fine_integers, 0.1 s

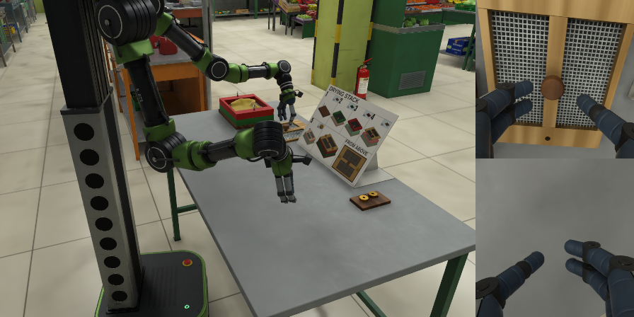R 503 -395 151, 26 0 -97, -33 -94 -9, 22, tips 0 -20 146, 12 19 146, -12 19 147. L 673 368 71, 0 0 -100, 31 -95 0, 48, tips 0 33 145, 12 -32 146, -12 -32 146. Base. Camera 260 -1288 746, 9 88 -46, 99 -11 -1
50329,-39516,15072,-30235,5340,-3989,2245,0,-2043,14580,1152,1920,14647,-1151,1903,14656,67258,36753,7124,30999,4982,48,4791,0,3326,14540,1151,-3160,14635,-1152,-3188,14612,0,0,0

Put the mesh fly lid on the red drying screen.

50312,-39503,15095,-30239,5338,-3990,2272,0,-2021,14605,1152,1896,14660,-1152,1970,14602,67082,36945,4229,30991,4987,51,4812,0,3277,14561,1151,-3193,14641,-1151,-3221,14617,2,-1,3
